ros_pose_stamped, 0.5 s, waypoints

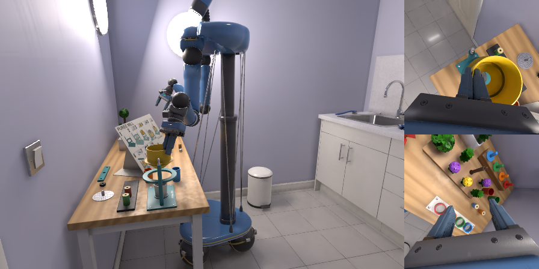R 439 -215 259, 50 0 -87, 85 -21 49, 70. L 95 760 219, 19 47 -86, 93 -38 -1, 6. Base. Camera -191 1641 526, 15 -96 -25, -99 -15 -2
right_pose: {position: {x: 0.4391, y: -0.2153, z: 0.2593}, orientation: {x: 0.750, y: 0.609, z: 0.200, w: 0.163}}
right_gripper: {position: 0.0700}
left_pose: {position: {x: 0.0949, y: 0.7601, z: 0.2189}, orientation: {x: -0.801, y: -0.538, z: -0.215, w: 0.148}}
left_gripper: {position: 0.0064}
base: {forward: 0.0000, left: 0.0000, turn_left: 0.000}

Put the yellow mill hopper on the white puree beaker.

right_pose: {position: {x: 0.4388, y: -0.2157, z: 0.2593}, orientation: {x: 0.753, y: 0.608, z: 0.199, w: 0.157}}
left_pose: {position: {x: 0.0958, y: 0.7582, z: 0.2126}, orientation: {x: -0.801, y: -0.538, z: -0.216, w: 0.147}}
left_gripper: {position: 0.0003}
base: {forward: 0.0001, left: -0.0002, turn_left: 0.000}
